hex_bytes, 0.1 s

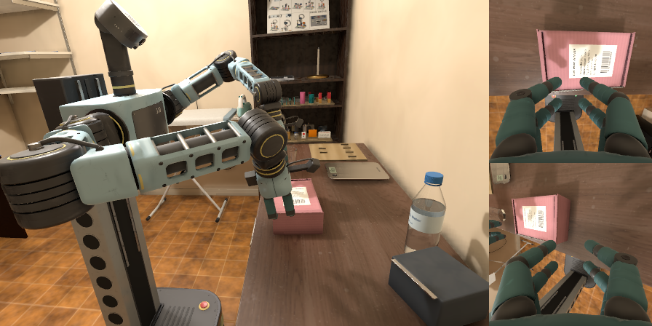R 61 309 550, 19 85 49, 2 49 -87, 40, tips 19 -28 131, 19 28 131, -19 28 131, -19 -28 131. L 91 317 814, 13 98 -15, -10 -14 -99, 25, tips 19 21 131, 19 -20 131, -19 -21 131, -19 21 131. Base. Camera 1270, -2 36 93, 100 7 0

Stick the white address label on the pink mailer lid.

800800800800800800A458008008008008008008008008008008008007A872676E7FA84E80CAE28008117FE8008008008007EB7FE800800800800800800
